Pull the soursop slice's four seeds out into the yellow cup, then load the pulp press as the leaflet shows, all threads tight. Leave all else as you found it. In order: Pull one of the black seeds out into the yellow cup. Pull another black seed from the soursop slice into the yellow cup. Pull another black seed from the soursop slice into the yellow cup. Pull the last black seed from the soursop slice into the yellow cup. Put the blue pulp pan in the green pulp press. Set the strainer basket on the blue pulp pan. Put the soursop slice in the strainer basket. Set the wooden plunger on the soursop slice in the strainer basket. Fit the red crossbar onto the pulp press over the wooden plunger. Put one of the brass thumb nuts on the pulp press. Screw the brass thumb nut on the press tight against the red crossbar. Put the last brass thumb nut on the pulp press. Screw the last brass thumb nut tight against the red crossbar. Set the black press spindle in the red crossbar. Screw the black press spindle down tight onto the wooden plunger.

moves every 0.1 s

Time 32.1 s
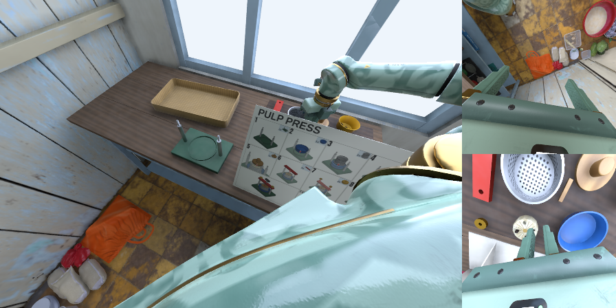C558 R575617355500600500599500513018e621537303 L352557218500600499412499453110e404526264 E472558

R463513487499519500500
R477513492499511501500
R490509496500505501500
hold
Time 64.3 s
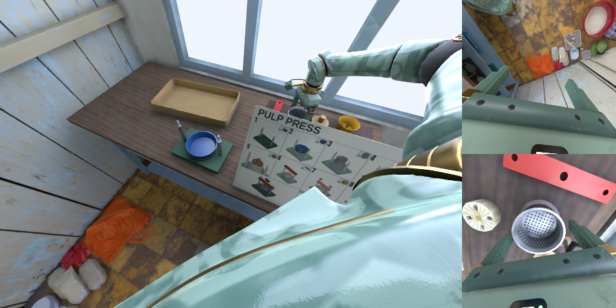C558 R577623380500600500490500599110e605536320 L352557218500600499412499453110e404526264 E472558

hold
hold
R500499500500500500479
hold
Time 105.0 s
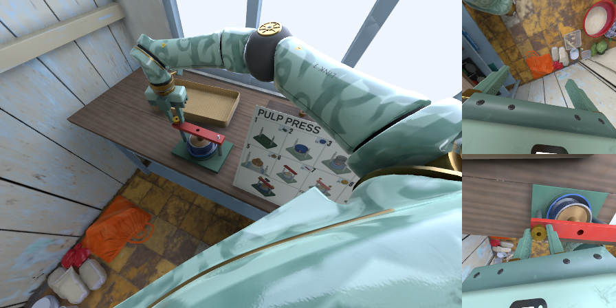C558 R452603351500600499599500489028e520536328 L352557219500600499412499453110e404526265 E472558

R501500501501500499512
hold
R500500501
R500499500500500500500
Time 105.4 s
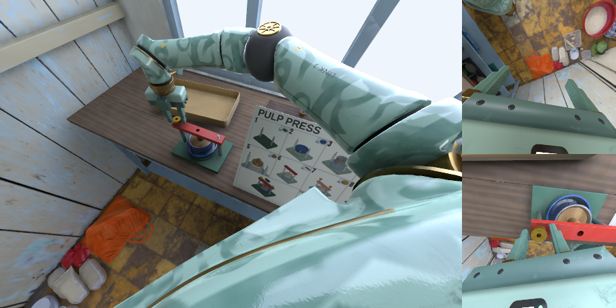C558 R452603351500600500599500489040e520536328 L352557218500600499412499453110e404526264 E472558

R500499501
R500499508
R498499515
R494499514
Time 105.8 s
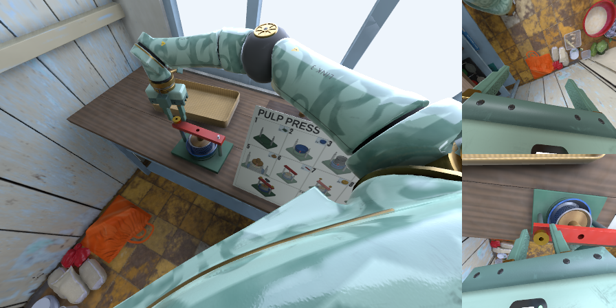C558 R452603354500600500599500489040e518536327 L352557218500600499412499453110e404526264 E472558

R492499508
R496500500
R502500492
R503499478
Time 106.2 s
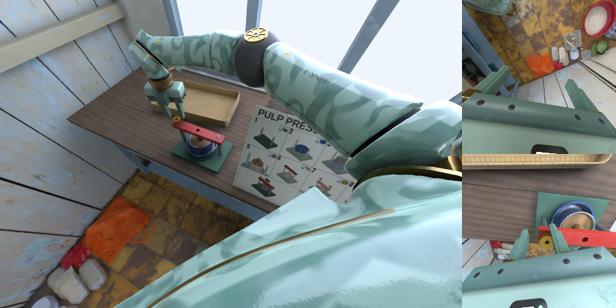C558 R450603356500600500599500489041e515537325 L352557218500600499412499453110e404526264 E472558

R499499468
R493499472
R489499484
R482499494
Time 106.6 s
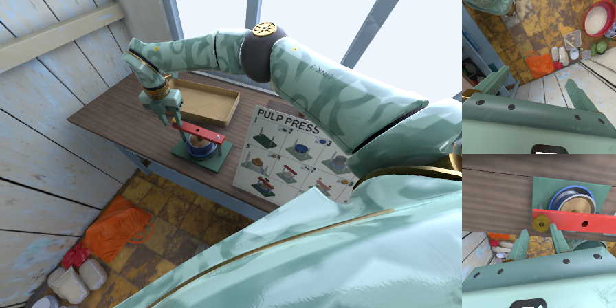C558 R448603346501600500599499489041e517536327 L352557219500600499412499453110e403526265 E472558

R477500501
R480500507
R488500510
R496500513
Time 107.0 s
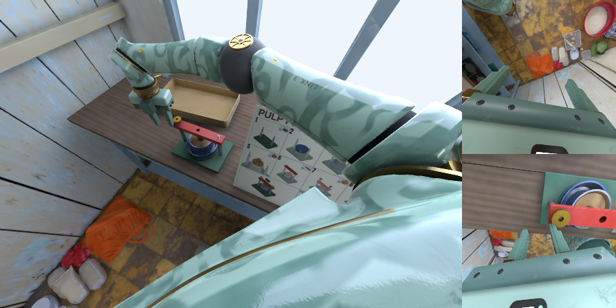C558 R441603348500600499599500489040e507537320 L352557219500600499412499453110e404526265 E472558

R500500515
R502501517
R502502517500500500500
R505501514e474511472
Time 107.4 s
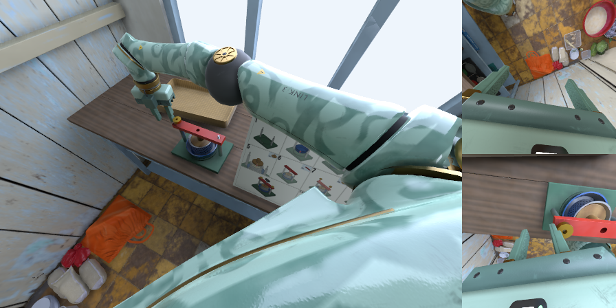C558 R441603354500600500599500489040e500540313 L352557219500600499412499453110e404526264 E472558

R507500510e493504492
R510498510e519495519
R517498505e539487539
R521498500
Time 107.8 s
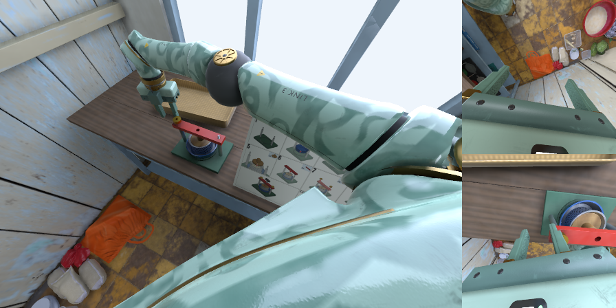C558 R445603357500600500599500489040e505539317 L353557218500600499412499453110e404526264 E472558

R518499494
R512499490
R506499481500500500500
R500498470
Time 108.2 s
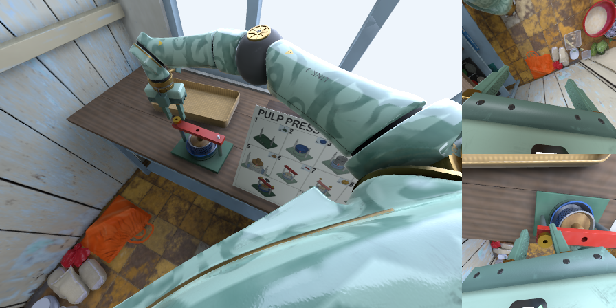C558 R451603354500600501599500489041e517536326 L352557218500600499412499453110e404526264 E472558

R494498470
R490499480
R484499491
R478500499
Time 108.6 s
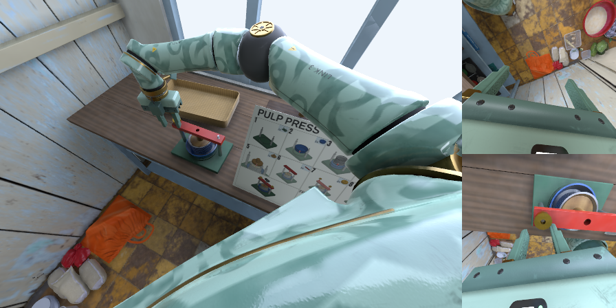C558 R447603345500600500599500489041e516535326 L352557219500600499412499453110e403526265 E472558

R479500506
R486500509
R494501513
R499501517
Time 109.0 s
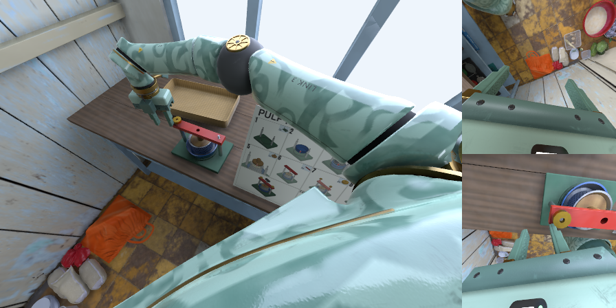C558 R441603348500600500599500489040e506537319 L352557218500600499412499453110e404526265 E472558

R502502521500500500500
R504502520e474513473
R507501515e486508485
R511500511e508499508
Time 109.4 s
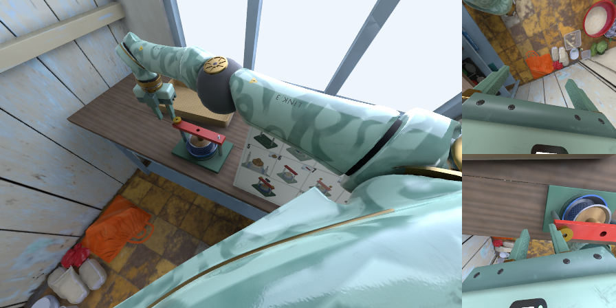C558 R442603356500600499599500489039e499541311 L353558219500600499412499453110e404526265 E472558

R517500507
R521499501
R519499494
R513499490
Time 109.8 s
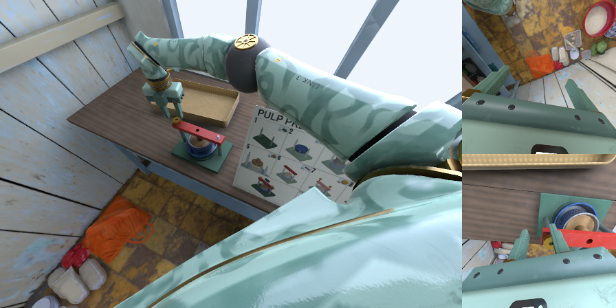C558 R449604357500600500599500489040e512538323 L352557218500600499412499453110e404526264 E472558

R506499481500500500500
R500498470
R495498469
R491498480
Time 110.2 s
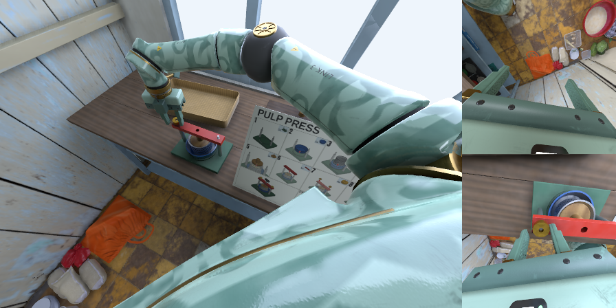C558 R450604348500600500599500489041e518536327 L352557218500600499412499453110e403526264 E472558

R496499492
R505499500
R510499508
R509500516
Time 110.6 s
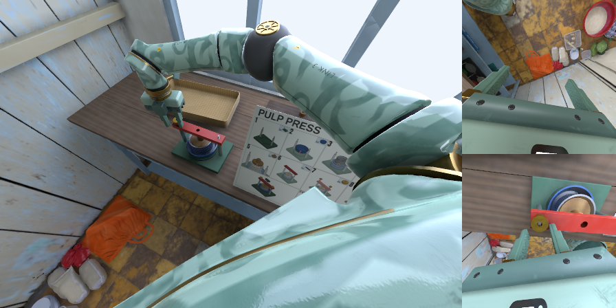C558 R451604347500600500599500489040e520535328 L352557219500600499412499453110e404526264 E472558

R505500514
hold
hold
hold
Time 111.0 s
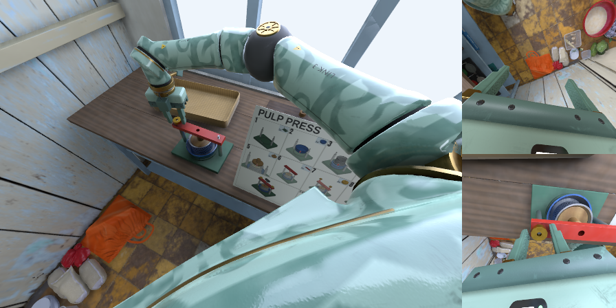C558 R452604351500600499599500489040e520536328 L352557219500600499412499453110e404526264 E472558

R500500500500475501497
R500500501500450501500
R500499501500439501500
R500499499500438501500
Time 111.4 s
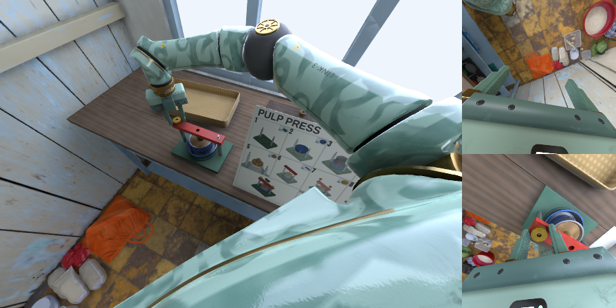C558 R452604351500600500590500544037e519535328 L352557219500600499412499453110e404526264 E472558

R501500499500438501500
R501500499500438501500
R500499500499438501500
R500499500499438501500
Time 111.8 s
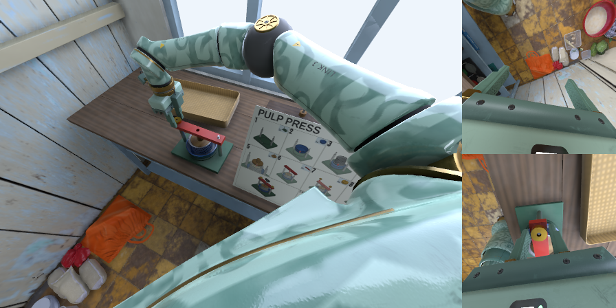C558 R452604351500600500521500598037e519533327 L352557219500600499412499453110e404526264 E472558

R501499500500438501500
R501500499500446501463
R501500500500488500500
R500499500500533499500
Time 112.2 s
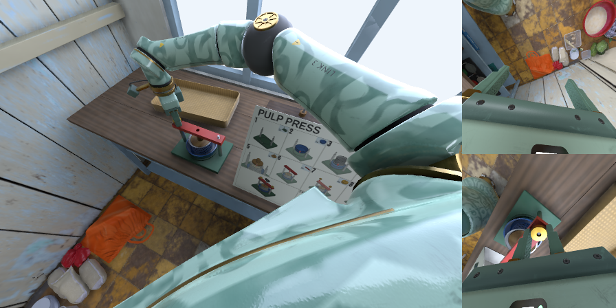C558 R452604351500600500460500592029e519532327 L352557219500600499412499453110e404526264 E472558

R500499500500557499500
R500499500500562499500
R500499500501563499500
R500499500501563499500
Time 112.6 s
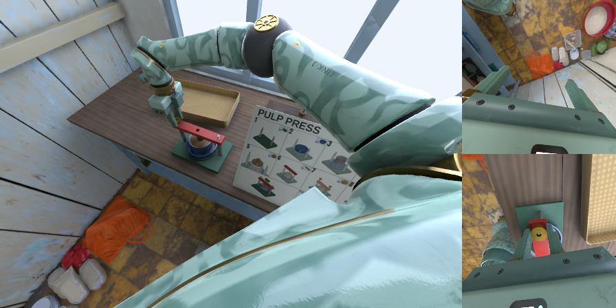C558 R452604351500600500543500590029e519533328 L352557219500600499412499453110e404526264 E472558

R500499500501562499500
R500499500501562499500
R500499500501562498500
R500499500500562498500
